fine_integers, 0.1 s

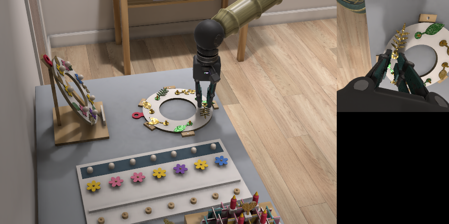R 625 -388 52, 0 -1 -100, 100 9 0, 17. Camera 617 842 961, 8 -78 -62, -99 -11 1
62470,-38765,5214,21161,23100,-105,1713

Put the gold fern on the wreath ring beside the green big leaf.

62407,-38738,4682,21196,23070,-80,1340
